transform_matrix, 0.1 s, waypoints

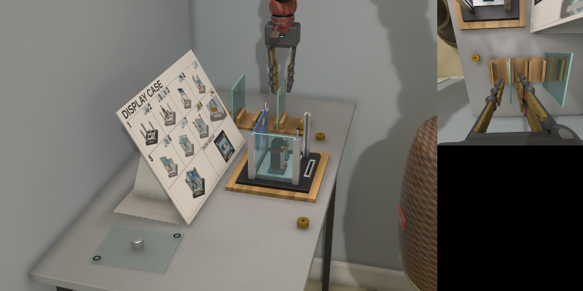R 436 -520 134, 0 0 -100, 97 -26 -1, 28. Base. Camera 527 1096 794, 5 -88 -47, -100 -4 -3
matrix: 0.256 0.967 -0.005 0.436 0.967 -0.256 0.005 -0.520 0.004 -0.006 -1.000 0.134; gripper: 0.028
base: 0.000 0.000 0.000

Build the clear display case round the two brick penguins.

matrix: 0.256 0.967 -0.001 0.436 0.967 -0.256 0.001 -0.521 0.001 -0.002 -1.000 0.122; gripper: 0.000
base: 0.000 -0.001 0.000
